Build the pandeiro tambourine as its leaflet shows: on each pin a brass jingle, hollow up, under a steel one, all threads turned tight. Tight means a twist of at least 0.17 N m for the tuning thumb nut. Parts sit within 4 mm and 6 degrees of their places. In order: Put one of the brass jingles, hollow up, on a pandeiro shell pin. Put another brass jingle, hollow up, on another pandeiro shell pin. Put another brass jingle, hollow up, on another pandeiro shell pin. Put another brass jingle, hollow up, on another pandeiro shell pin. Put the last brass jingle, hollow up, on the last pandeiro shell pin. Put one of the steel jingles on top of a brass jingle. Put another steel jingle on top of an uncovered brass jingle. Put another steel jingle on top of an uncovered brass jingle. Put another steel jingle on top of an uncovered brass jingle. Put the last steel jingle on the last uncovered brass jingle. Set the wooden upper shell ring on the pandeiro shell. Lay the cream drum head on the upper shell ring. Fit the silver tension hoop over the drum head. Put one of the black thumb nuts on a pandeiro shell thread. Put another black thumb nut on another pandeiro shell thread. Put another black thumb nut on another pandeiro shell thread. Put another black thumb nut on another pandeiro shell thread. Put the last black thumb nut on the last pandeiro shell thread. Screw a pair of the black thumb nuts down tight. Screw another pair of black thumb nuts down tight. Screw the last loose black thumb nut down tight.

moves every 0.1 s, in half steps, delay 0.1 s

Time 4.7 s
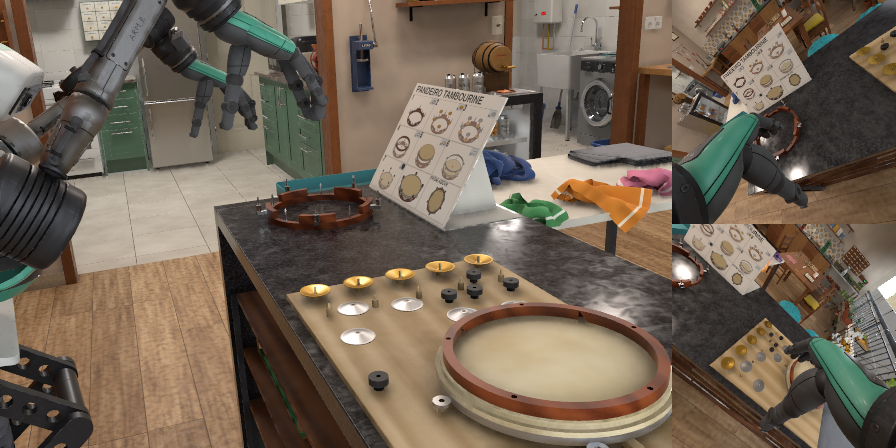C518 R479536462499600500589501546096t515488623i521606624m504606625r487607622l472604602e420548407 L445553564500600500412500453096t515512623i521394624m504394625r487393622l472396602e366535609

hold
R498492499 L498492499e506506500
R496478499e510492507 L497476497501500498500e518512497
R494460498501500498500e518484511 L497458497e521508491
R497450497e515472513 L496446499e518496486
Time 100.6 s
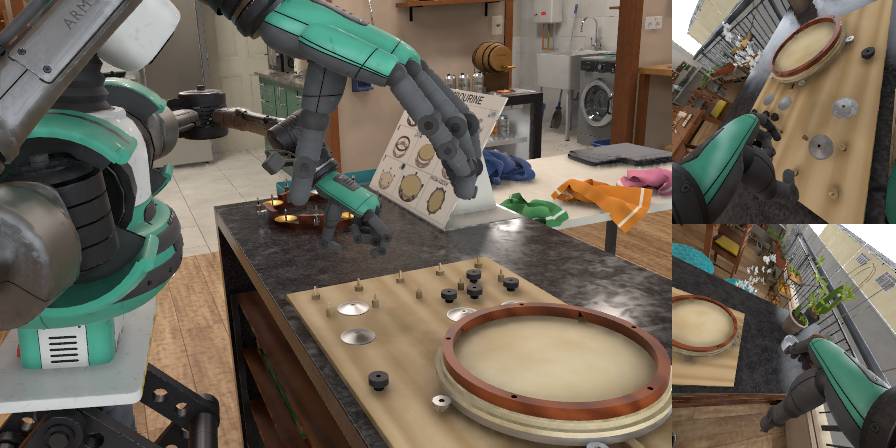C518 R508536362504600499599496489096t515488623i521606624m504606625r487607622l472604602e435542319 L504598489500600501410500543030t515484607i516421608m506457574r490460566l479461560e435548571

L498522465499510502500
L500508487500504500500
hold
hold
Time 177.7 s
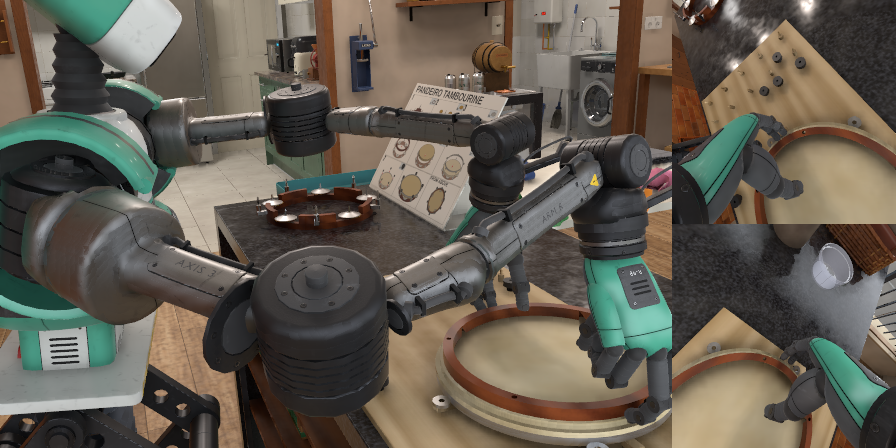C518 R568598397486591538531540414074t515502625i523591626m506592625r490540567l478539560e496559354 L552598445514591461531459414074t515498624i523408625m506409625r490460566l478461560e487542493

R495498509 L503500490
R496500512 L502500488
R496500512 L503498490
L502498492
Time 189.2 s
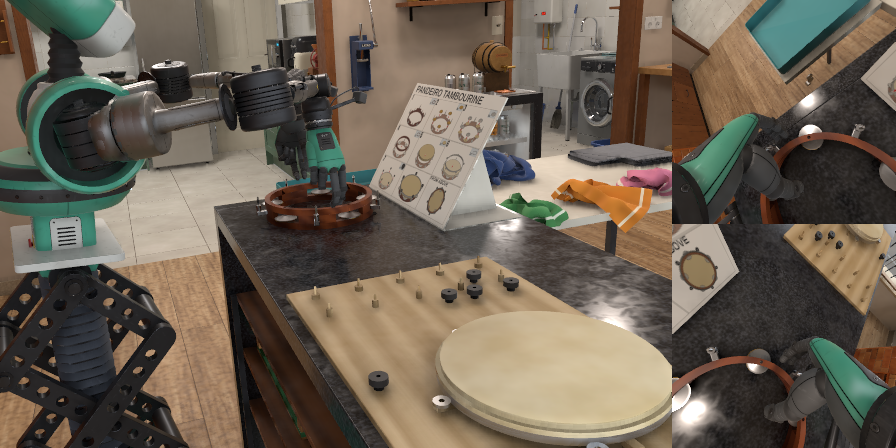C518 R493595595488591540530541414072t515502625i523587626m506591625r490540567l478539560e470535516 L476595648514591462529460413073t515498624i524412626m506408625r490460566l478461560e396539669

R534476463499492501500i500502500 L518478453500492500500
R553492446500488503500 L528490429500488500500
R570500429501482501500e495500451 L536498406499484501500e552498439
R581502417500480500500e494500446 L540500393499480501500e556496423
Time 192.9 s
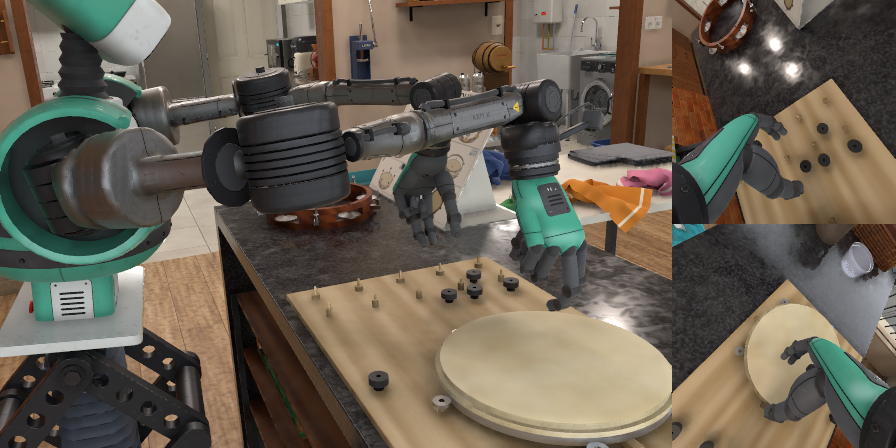C518 R563590439483591539536542417075t515502625i523591626m506591625r490540567l478539560e491536393 L540589489516591462536459416075t515498624i524408625m506408625r490460566l478461560e471538532

B503456485
B503462487
B502467489
B502473491
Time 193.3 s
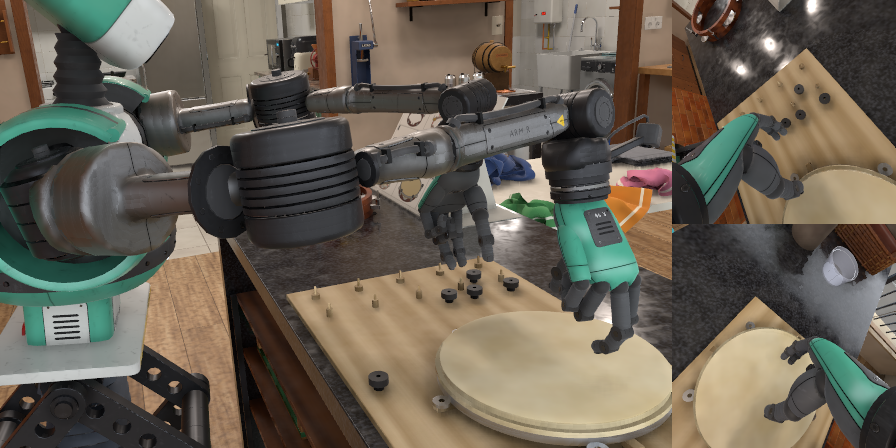C518 R567590414485591539533542415075t515502625i523591626m506591625r490540567l478539560e493536371 L546589464514591461532459415075t515498624i524408625m506408625r490460566l478461560e479538511

B501479493
B501486495
B500492497
hold
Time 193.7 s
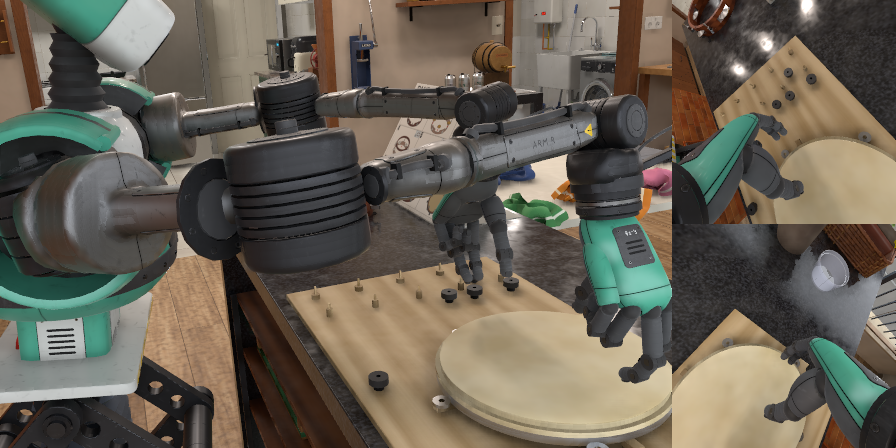C518 R568590401486591540531542415075t515502625i523591626m506591625r490540567l478539560e493536360 L548589452513591461530459414075t515498624i524408625m506408625r490460566l478461560e483538500

hold
hold
hold
hold
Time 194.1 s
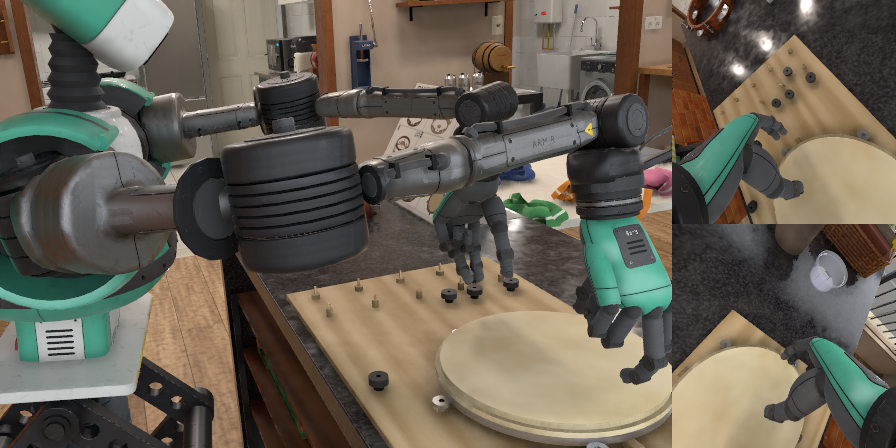C518 R568590401486591539531542414075t515502625i523591626m506591625r490540567l478539560e493536359 L548589452513591461530459414075t515498624i524408625m506408625r490460566l478461560e483538499

hold
hold
hold
hold
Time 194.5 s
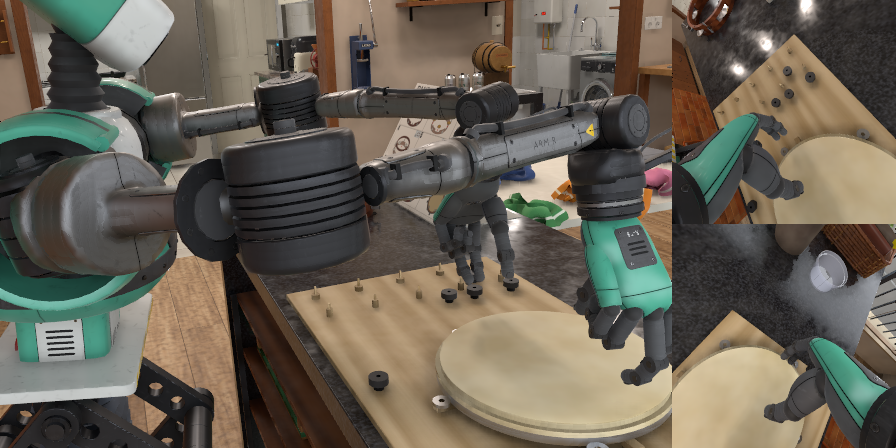C518 R568590400486591540531542414075t515502625i523591626m506591625r490540567l478539560e493536359 L548589451513591461530459414075t515498624i524408625m506408625r490460566l478461560e483538499

R500516491 L503514495
R502534483 L507532488
R504550475498500499500 L509546480500498500500
R505554473 L509552478503496499500
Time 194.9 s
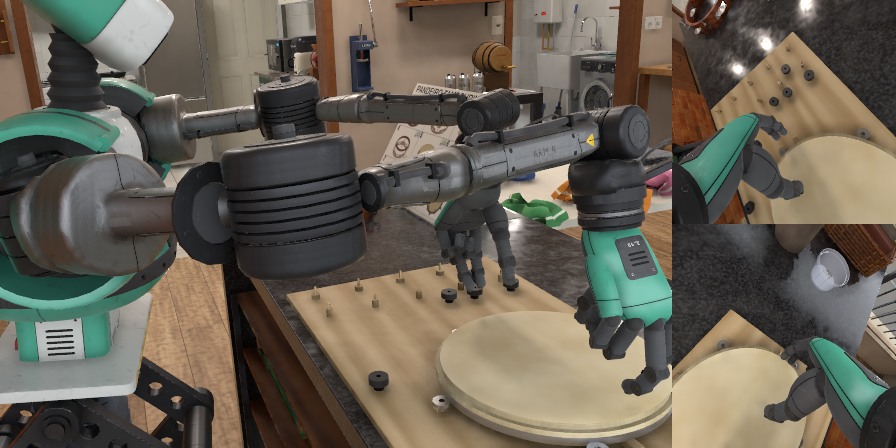C518 R568594399486591539531542414075t515502625i523591626m506591625r490540567l478539560e493537359 L549593451513591461530459414075t515498624i524408625m506408625r490460566l478461560e483540497

R502548483 L507546483
R499532493 L503530490
R498516499 L501514498
hold
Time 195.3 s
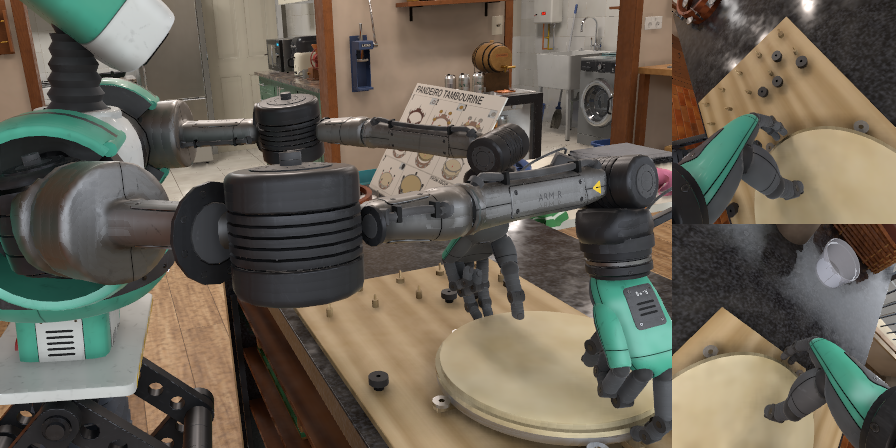C518 R569604395486591539531541414075t515502625i523591626m506591625r490540567l478539560e492541357 L551602447514592462531460414075t515498624i524408625m506408625r490460566l478461560e482545491

hold
hold
R497500505 L502498496
R497500510 L502498492
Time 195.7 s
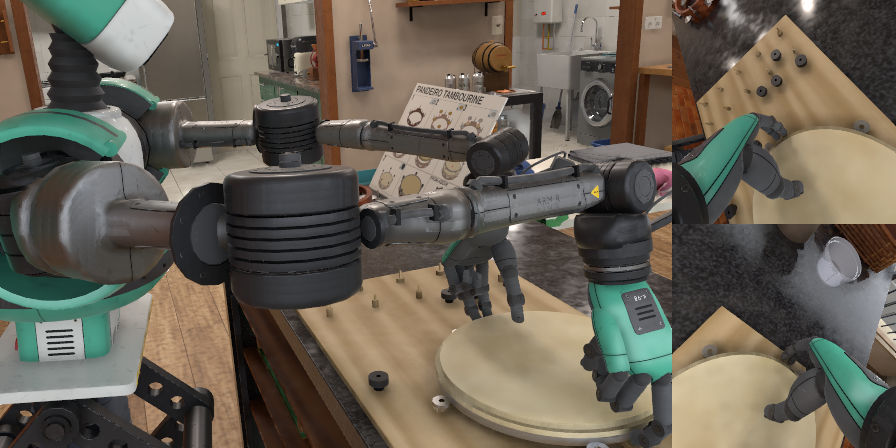C518 R569604395486591539531541414075t515502625i523591626m506591625r490540567l478539560e492541357 L551603447514591462531460414075t515498624i524408625m506408625r490460566l478461560e482545490

R496498512 L501500489
R495498509499500502500 L503500490
R496498507 L502500492
Ri500498500
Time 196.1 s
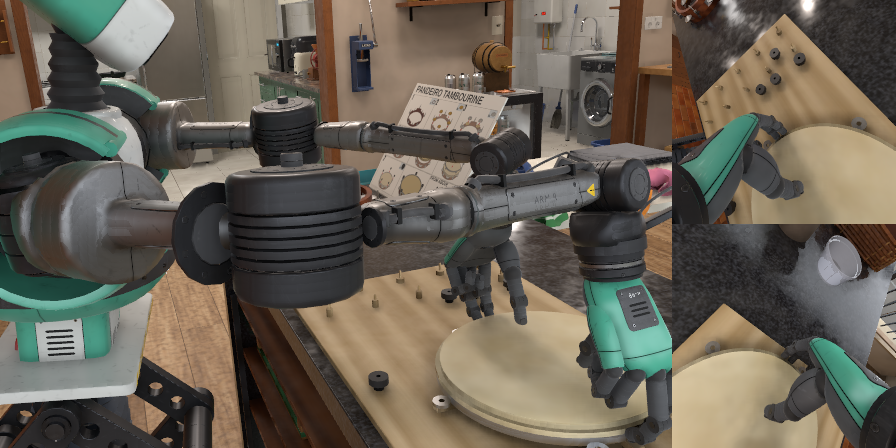C518 R568604397486591538531541414076t515502625i524593626m506593625r490540567l478539560e493541358 L551603445514592462531460414077t515498624i524406625m506407625r490460566l478461560e481546486

Li500503501m500503500
Ri500497500 Li500504501
Rm500497500 L499498497
R498488504i500496500m500496500 L499488497i500504501m500503501
R498476504 L501476498i500505501m500504501
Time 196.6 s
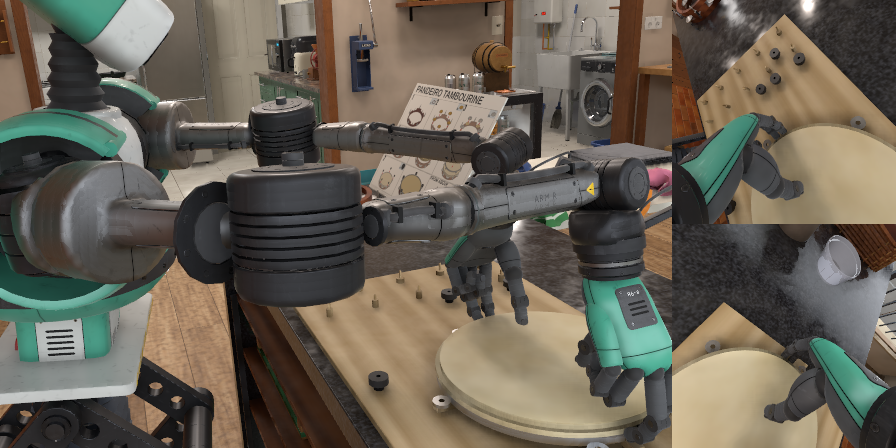C518 R568604397486591538530541414077t515502625i524594625m506594625r490540567l478539560e493541358 L551602445514592462531460414077t515498624i524406625m506407625r490460566l479461560e481546486

R498466504i500496500 L501466498
R498458504i500496500m500496500e499480502 L499460497
R500444504e498474504 L497446496i499505500
R499434506e496476503 L498434499m500504499
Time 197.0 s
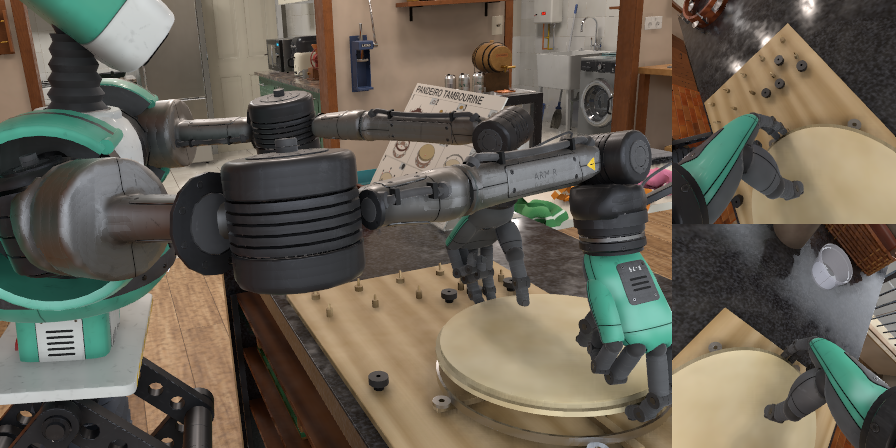C518 R568596397486591538530541414076t515502625i524593625m506593625r490540567l478539560e492539358 L552595445514592462531460414076t515498624i524407626m506407626r490460566l478461560e481543485

R496436516i500496501m500496501e499478506 L498436508498502499500
R490448527500500500500e504478509 L494450520498504499500i500505500
R482460543500506500500i500495501m500495501 L497462539498508499500m501503500
R475476557502512501500 L500476556497514501500
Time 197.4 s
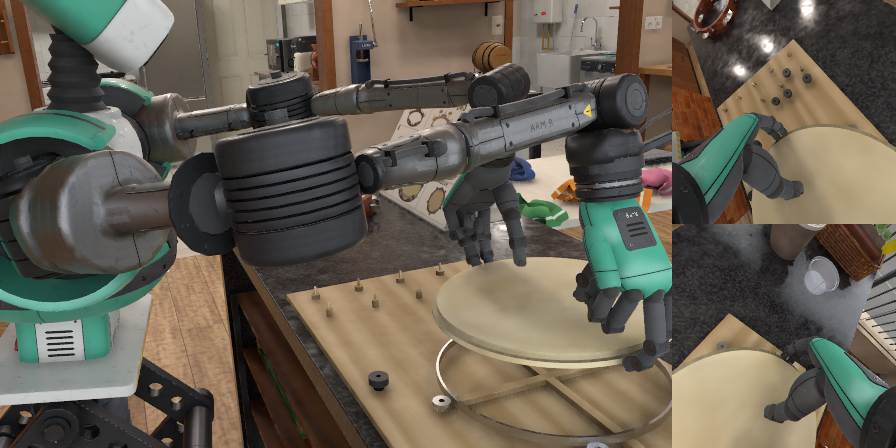C518 R567584400487592538530540413076t515502625i524593625m506593626r490540567l478539560e492534359 L551583449514592462530460413075t515498624i524408625m506408625r490460566l478461560e481537489

R470486570502516501500m500495500 L499488570497516501500e505482589
R465494579502516501500 L497496578500518500500
R462498584502516501500i499495500m500495499 L495498583500518500500m500504500
R461500586502516501500 L493500582499518502500
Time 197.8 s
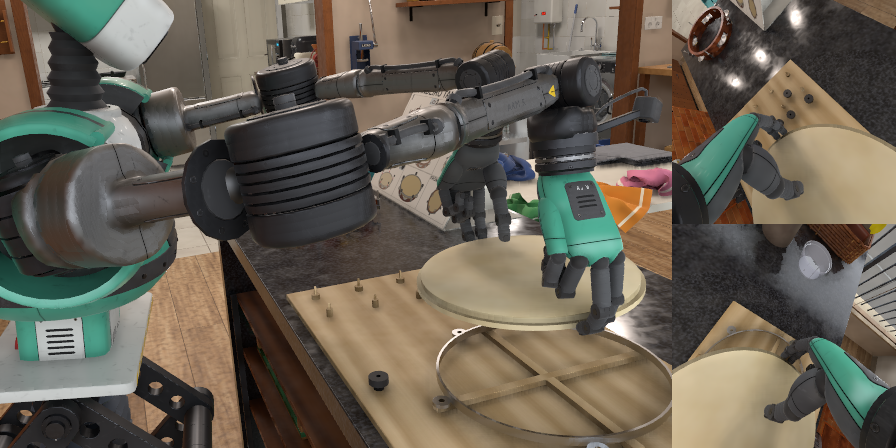C518 R560582414491592539519540411075t515502625i524592625m506592626r490540567l478539560e494532362 L551581464509592461519460410075t515498624i524408625m507408625r490460566l478461560e483533507

R463498587502516501500 L495498581497518501500m499504500
R464498585502516501500 L496498580497518501500
R465498583502516501500e516492542 L496498575500518500500i499505501
R467500575502514501500e514492541 L496500568500516500500
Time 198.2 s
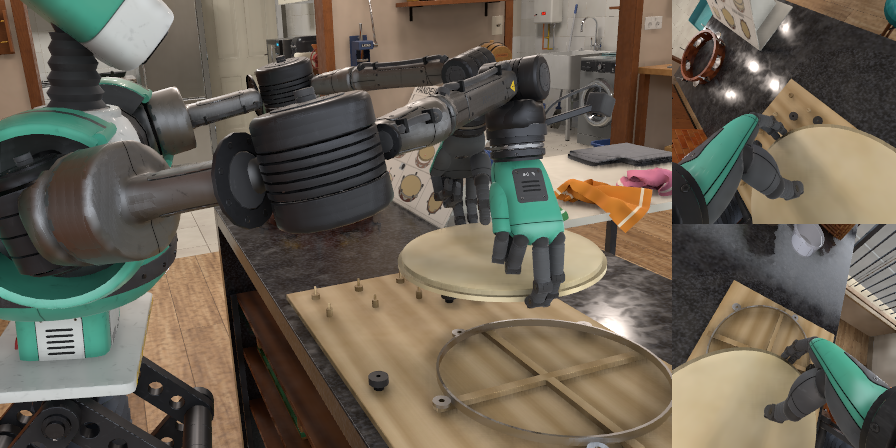C518 R553582431496592540508540409075t515502625i523592625m506592625r490540567l478539560e497532370 L550581483504591460508459409075t515498624i524408625m506408625r490460566l478461560e480533524

R474500558502510501500e510496532 L496498550498512499500
R483500541503508499500e508500523 L497500532500508500500
R492498523i500496501e503496515 L498498512
hold
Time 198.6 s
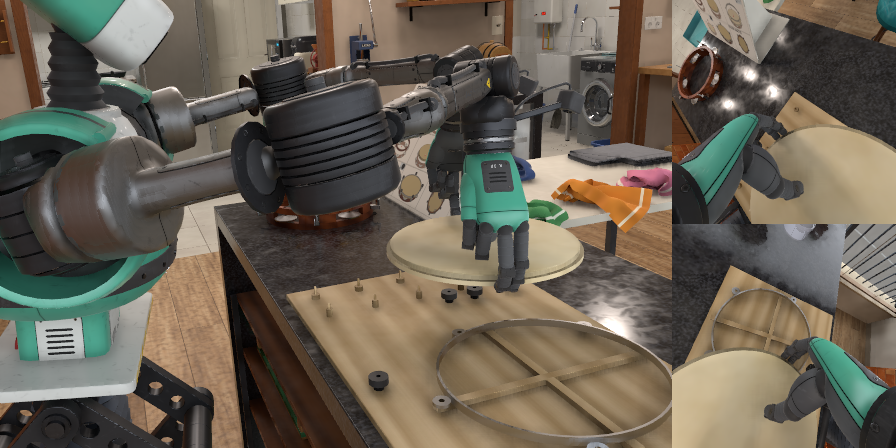C518 R549582442500592540501540408075t515502625i523592625m506592625r490540567l478539560e500530377 L549581493501592460501460408075t515498624i523408626m506408625r490460566l479461560e477533533

L498498495497502501500i500506500
Ri500495501
hold
L500498496
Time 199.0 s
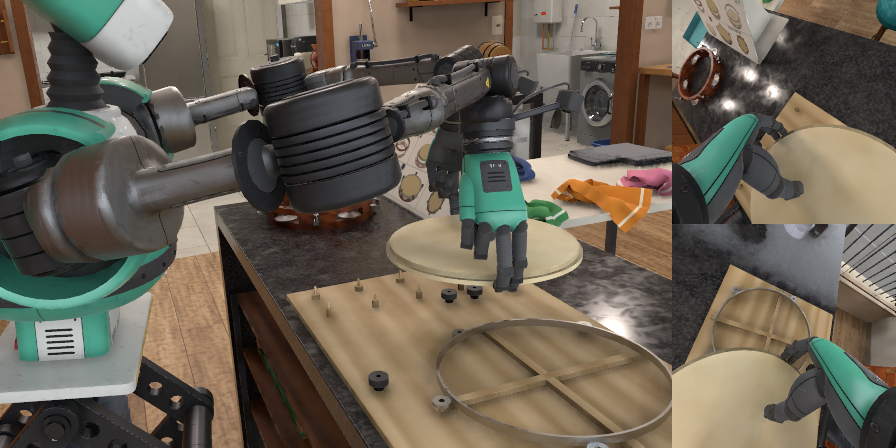C518 R549582442500592540501540408075t515502625i524592626m506592625r490540567l478539560e500530377 L549581493500591460501460409075t515498624i524408625m506408625r490460566l478461560e477533534

Ri500495500
hold
hold
Lm501503501
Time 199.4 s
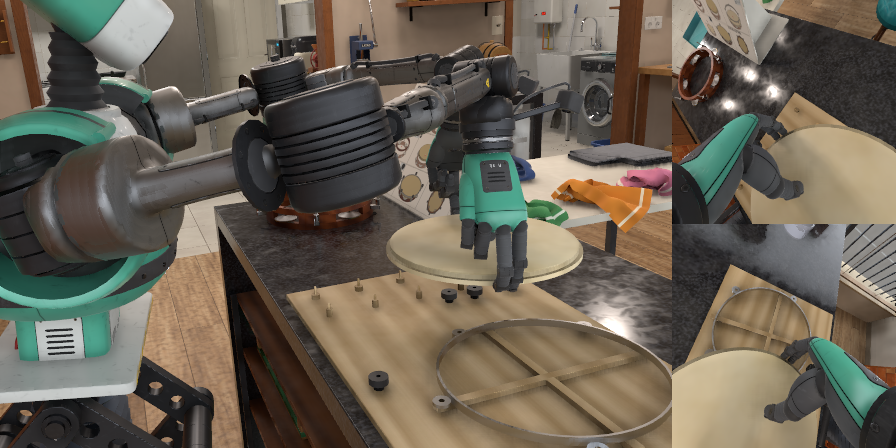C518 R549582442500592540501540408075t515502625i524592626m506592625r490540567l478539560e500530377 L549581493500591460501460409075t515498624i524408625m506408625r490460566l478461560e477533534

B500502501
Rm500496501 B500503501
Lm500504500 B500504501
B499506502
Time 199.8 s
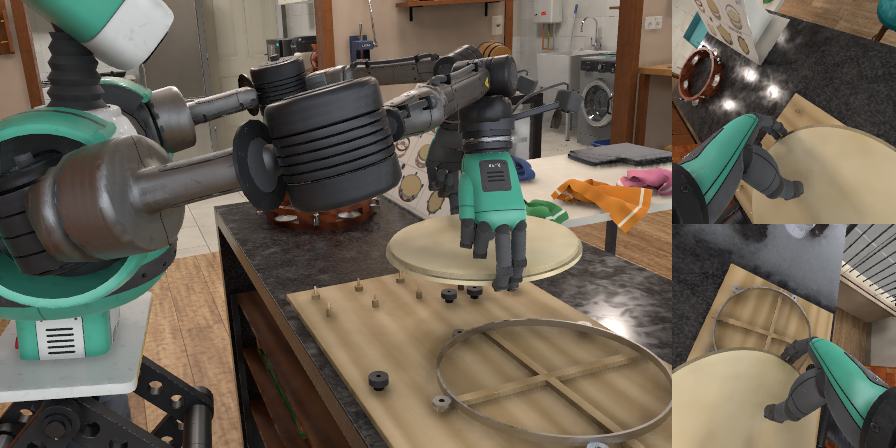C518 R549582443500592540501540408075t515502625i524592625m506592626r490540567l478539560e500530378 L549581494500591460501460409075t515498624i524408625m507408626r490460566l479461560e477533535

Ri499495500m500496500 B499507503
B499507503
Li499505501m499504499 B500508503
Rm500496499 B499510503
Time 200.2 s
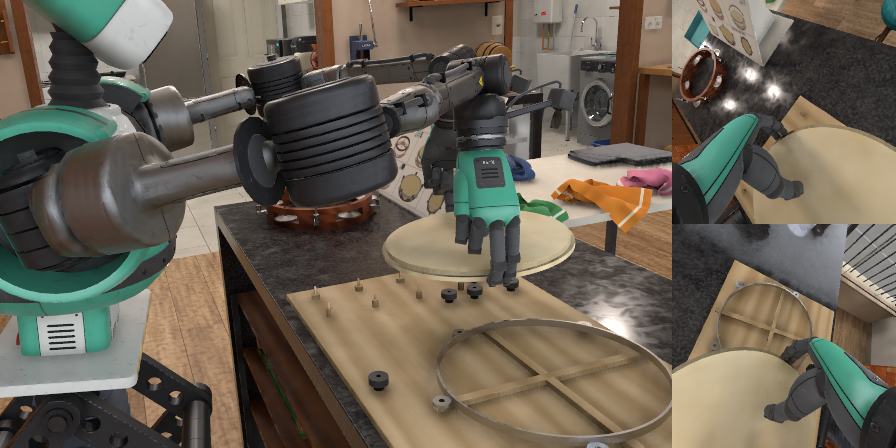C518 R548582447499592540502540408075t515502625i523592625m506592626r490540567l478539560e499530381 L547581499500591460502460409075t515498624i524408625m507408626r490460566l479461560e475533538

B499510504
B499510504
Rm500496500 Lm500503500 B499510504
B499511504
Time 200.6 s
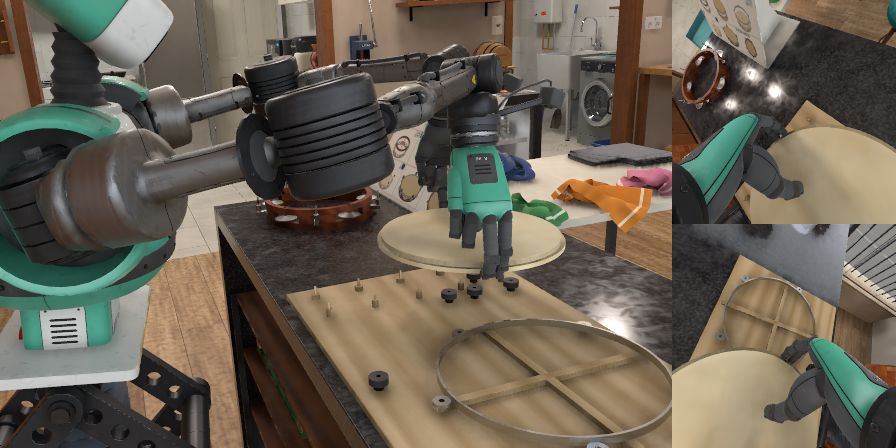C518 R546582453499592540503540409075t515502625i523592625m506592625r490540567l478539560e499530386 L546581504501591460503460409075t515498624i523408626m506408625r490460566l479461560e473533542

Li500506500 B499511504
Ri500495501 B499510504
Lm501503500 B500509504
B500509503
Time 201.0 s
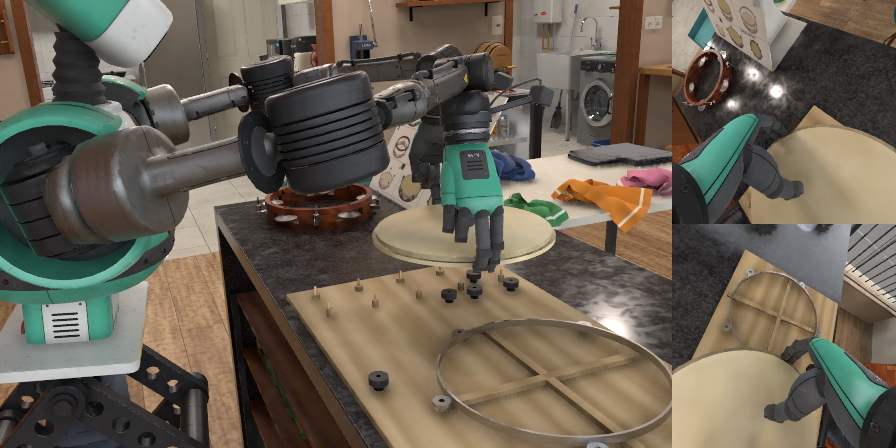C518 R545582459498592540504540409075t515502625i524592625m506592625r490540567l478539560e498530392 L544581510501591459504459409075t515498624i524408625m506408625r490460566l479461560e471533548

B499509503
B499508503
B500507502
B500506502
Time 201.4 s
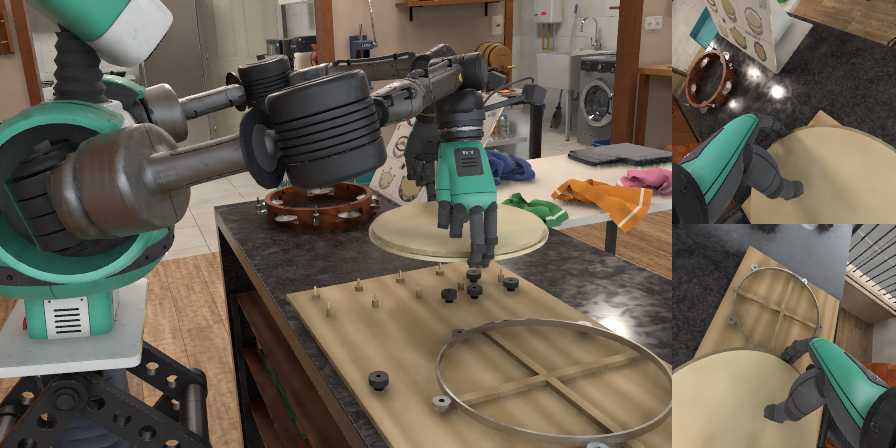C518 R544582463498592540504540409075t515502625i524592626m506592625r490540567l478539560e498530396 L542581515502591460505459409075t515498624i524408625m507408625r490460566l478461560e469533552

B499504502
B499503501
hold
Lm499503500
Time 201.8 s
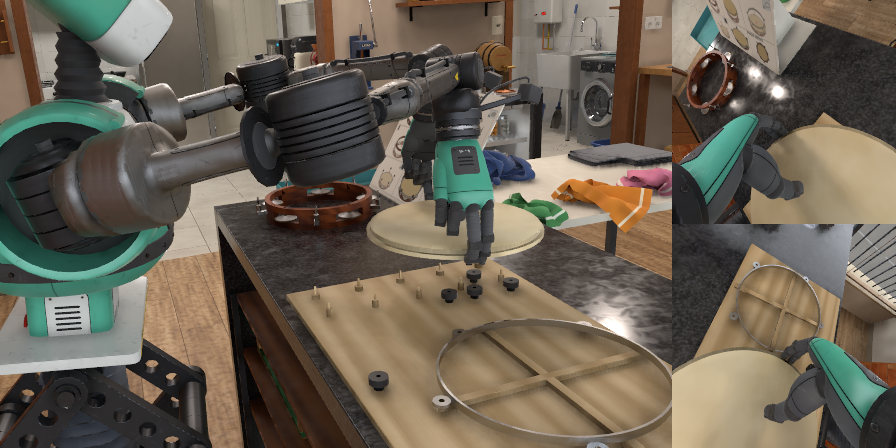C518 R544582465498592540505540409075t515502625i524592626m506592625r490540567l478539560e498530399 L542581517502591460505460409075t515498624i524408625m507408625r490460566l478461560e468533554

Ri500494500m500496501 Li500505501 B500501501
B500503501
R499498506 B500504502
B500506502
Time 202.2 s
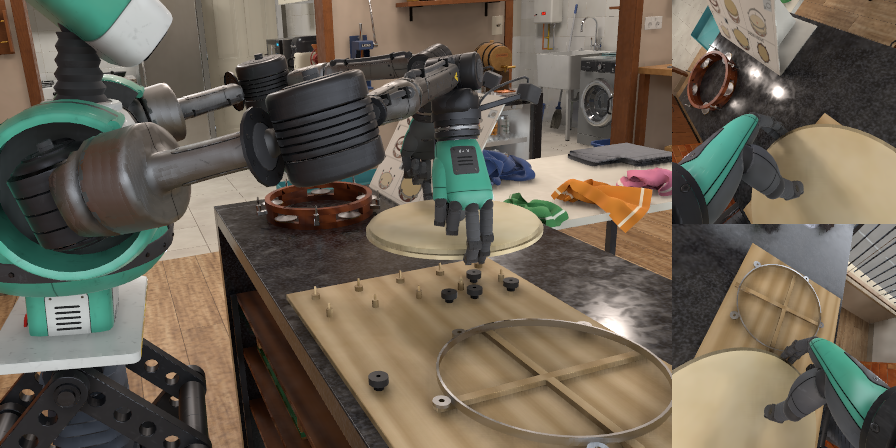C518 R544582466498591540505540409075t515502625i524591625m506592626r490540567l478539560e498530400 L541581518502591460506460409076t515498624i524408626m506408625r490460566l478461560e468533555

B499507503
Ri499495500m500496500 Li500506500 B499508503
B499509503
Rm500497499 Li500506500m500504500 B499510503
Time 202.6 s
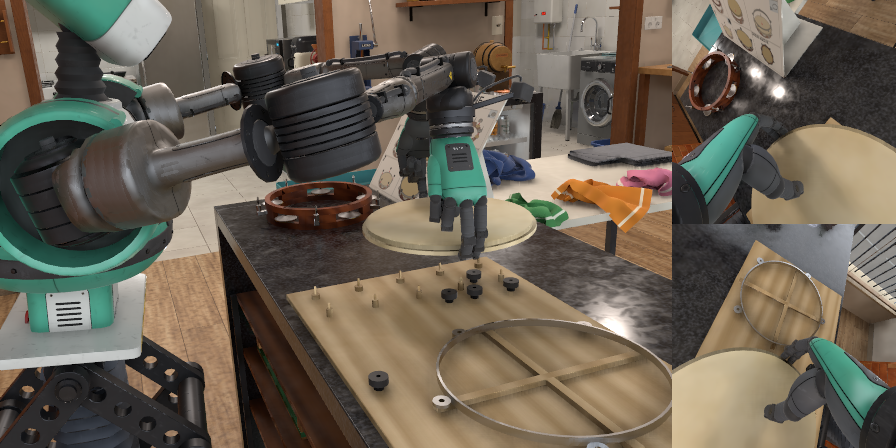C518 R542582471497592540506540409075t515502625i524591625m506592626r490540567l478539560e497530403 L540581522502591460506460409075t515498624i524408625m506408625r490460566l478461560e466533558

B499510504
Li499506501 B500510504
Ri500496501 B500510504
Lm501504501 B499510504
